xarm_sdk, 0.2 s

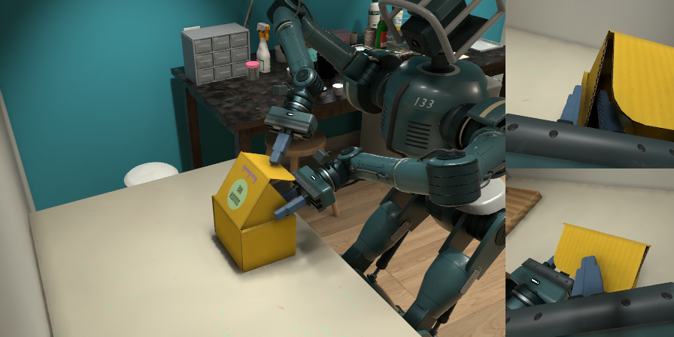R 484 -9 215, 68 42 -60, 54 -84 2, 0. L 526 70 136, 95 -3 -31, -3 -100 0, 24. Base. Camera 980 909 794, -37 -78 -50, -89 45 -3
right.set_servo_cartesian([484.0, -9.0, 214.9, 178.5, -52.8, 33.9])
right.set_gripper_position(0)
left.set_servo_cartesian([526.2, 69.7, 135.7, 179.7, -71.7, -1.4])
left.set_gripper_position(188)
base.move(0.0, 0.0, 0.0)

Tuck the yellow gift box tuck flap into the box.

right.set_servo_cartesian([484.2, -9.0, 214.4, 178.6, -52.8, 33.9])
right.set_gripper_position(2)
left.set_servo_cartesian([523.2, 69.7, 136.7, 179.7, -71.7, -1.3])
base.move(0.0, 0.2, 0.0)
